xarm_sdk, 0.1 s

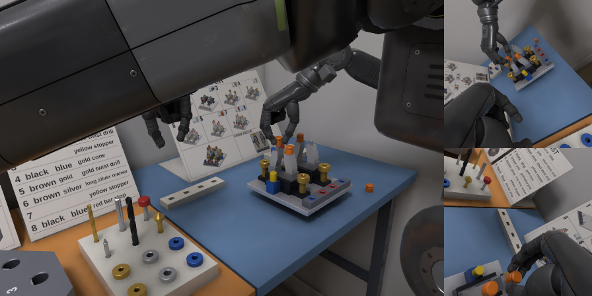R 441 -27 166, 3 1 -100, 61 79 3, 10, tips 15 33 124, 24 58 125, 7 57 125, -10 43 56, -22 41 51. L 361 264 251, 0 1 -100, -26 96 0, 14, tips 15 -26 124, 15 -67 126, 6 -43 74, -10 -40 66, -21 -39 59. Base. Camera -147 421 425, 84 -42 -36, -46 -89 -4
right.set_servo_cartesian([441.0, -27.1, 166.2, 178.3, 1.2, 142.1])
right.set_gripper_position(85)
right.move_thumb(14.8, 33.0, 124.0)
right.move_index(23.8, 57.8, 125.4)
right.move_middle(6.5, 57.3, 125.1)
right.move_ring(-10.1, 43.3, 55.9)
right.move_little(-21.6, 41.3, 50.9)
left.set_servo_cartesian([360.7, 263.8, 250.6, 179.7, 0.1, -164.7])
left.set_gripper_position(121)
left.move_thumb(14.8, -26.4, 124.3)
left.move_index(15.1, -67.2, 125.9)
left.move_middle(6.5, -43.0, 73.6)
left.move_ring(-9.9, -40.1, 66.0)
left.move_little(-21.2, -39.2, 59.2)
base.move(0.0, 0.0, 0.0)

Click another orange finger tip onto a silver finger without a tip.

right.set_servo_cartesian([441.0, -26.3, 159.8, 178.1, 1.3, 142.1])
right.set_gripper_position(0)
right.move_thumb(14.7, 47.8, 119.0)
right.move_index(22.2, 50.6, 122.9)
right.move_middle(6.0, 49.0, 121.0)
right.move_ring(-10.2, 43.6, 55.6)
right.move_little(-21.2, 41.3, 50.9)
left.set_servo_cartesian([360.8, 263.8, 250.6, 179.8, 0.1, -164.7])
left.move_thumb(14.9, -25.7, 124.3)
left.move_index(14.4, -66.2, 125.6)
left.move_middle(6.4, -43.2, 73.6)
left.move_ring(-10.0, -40.0, 66.0)
left.move_little(-20.5, -38.5, 58.5)
base.move(0.0, -0.1, 0.0)
